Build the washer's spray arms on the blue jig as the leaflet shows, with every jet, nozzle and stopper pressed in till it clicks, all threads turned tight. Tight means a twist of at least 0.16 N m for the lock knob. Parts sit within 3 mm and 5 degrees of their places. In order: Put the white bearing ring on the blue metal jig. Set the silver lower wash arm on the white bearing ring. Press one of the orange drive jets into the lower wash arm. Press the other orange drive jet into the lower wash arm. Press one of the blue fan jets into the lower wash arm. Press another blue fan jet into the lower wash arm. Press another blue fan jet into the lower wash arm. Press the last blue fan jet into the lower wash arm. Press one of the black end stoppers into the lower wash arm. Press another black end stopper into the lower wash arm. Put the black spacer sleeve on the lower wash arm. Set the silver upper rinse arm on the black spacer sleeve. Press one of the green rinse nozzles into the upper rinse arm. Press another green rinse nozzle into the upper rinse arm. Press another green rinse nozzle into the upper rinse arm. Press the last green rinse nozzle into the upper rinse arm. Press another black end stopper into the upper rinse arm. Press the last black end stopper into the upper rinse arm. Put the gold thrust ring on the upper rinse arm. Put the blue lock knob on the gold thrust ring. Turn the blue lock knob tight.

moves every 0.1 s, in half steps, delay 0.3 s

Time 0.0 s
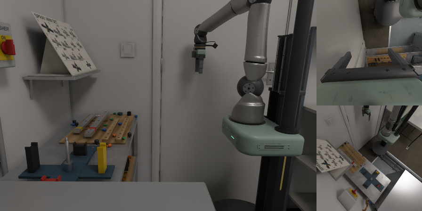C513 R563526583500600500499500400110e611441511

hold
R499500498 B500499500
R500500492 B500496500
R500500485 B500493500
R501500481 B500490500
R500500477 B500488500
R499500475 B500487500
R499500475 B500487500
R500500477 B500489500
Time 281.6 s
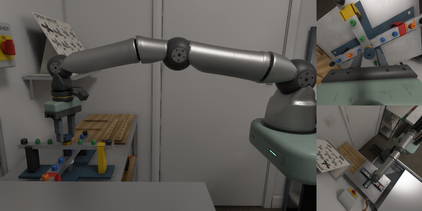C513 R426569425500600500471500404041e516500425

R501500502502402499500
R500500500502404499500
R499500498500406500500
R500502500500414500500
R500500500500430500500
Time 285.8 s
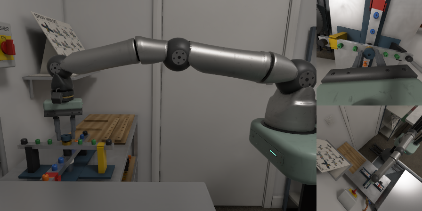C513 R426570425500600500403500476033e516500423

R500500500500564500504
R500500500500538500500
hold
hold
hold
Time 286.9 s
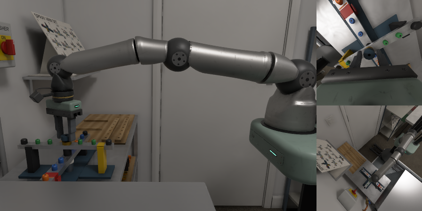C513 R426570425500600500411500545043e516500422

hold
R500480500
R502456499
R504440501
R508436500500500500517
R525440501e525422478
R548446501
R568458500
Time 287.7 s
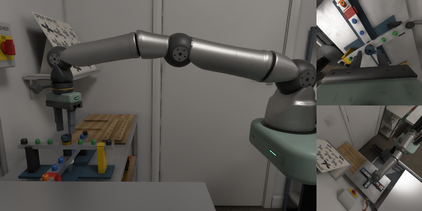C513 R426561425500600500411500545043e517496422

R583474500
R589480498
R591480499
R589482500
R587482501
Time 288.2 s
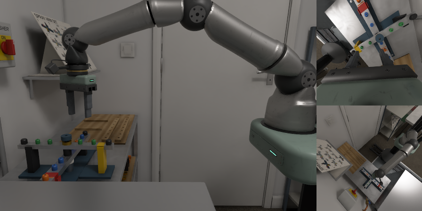C513 R441549425499600500411500545060e528468416

R581484500
R571486501
R554490500
R535492499
R516496500
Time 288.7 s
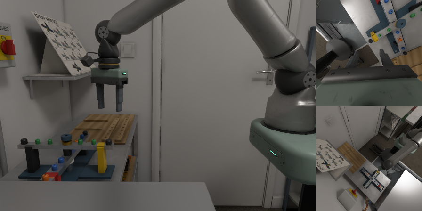C513 R465544425499600500411499545060e546447413

hold
hold
hold
hold
hold
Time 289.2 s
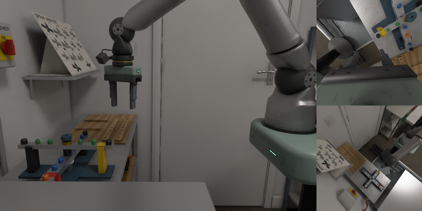C513 R473542425500600500411500545060e553441413

hold
hold
hold
hold
hold
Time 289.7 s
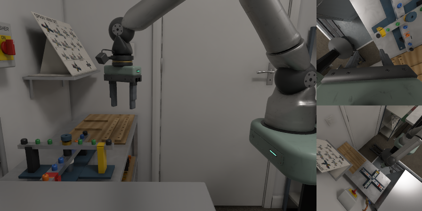C513 R473542425500600500411500545060e552441413

hold
hold
hold
hold
hold
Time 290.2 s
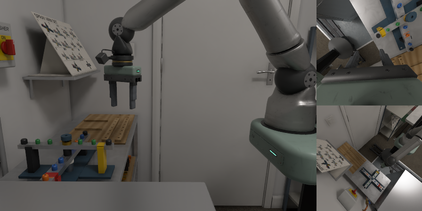C513 R473542425500600500411500545060e552441413

done
